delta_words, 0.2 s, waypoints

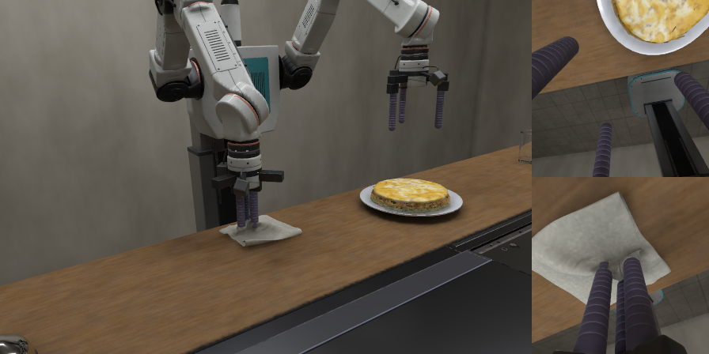R -56 344 771, -2 100 1, -70 -1 -72, 16. L 363 185 1016, 0 100 0, -86 0 -51, 116. Camera 360, -1 29 96, 100 5 0

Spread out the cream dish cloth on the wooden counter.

R right 1 tipaway 0 close 6 L right 0 tipaway 0
